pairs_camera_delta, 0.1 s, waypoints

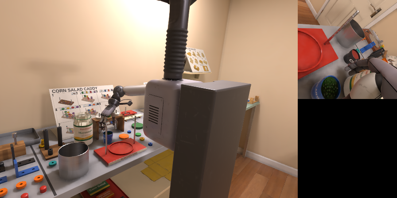R -221 147 921, -6 97 24, -52 17 -84, 68, tips 13 -1 104, 20 79 105, 5 80 106, -8 34 55. Base. Camera 1317, 6 -97 -23

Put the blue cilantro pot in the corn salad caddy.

position x=+1 y=+0 z=+1 rotation rx=-0.1 ry=+0.0 rz=+0.1 grip=-1 thumb thumb_x=+0 thumb_y=+0 thumb_z=+0 index index_x=+0 index_y=+0 index_z=+0 middle middle_x=+0 middle_y=+0 middle_z=+0 ring ring_x=+0 ring_y=+0 ring_z=-1 | base forward=+0 left=+10 turn_left=+0.0
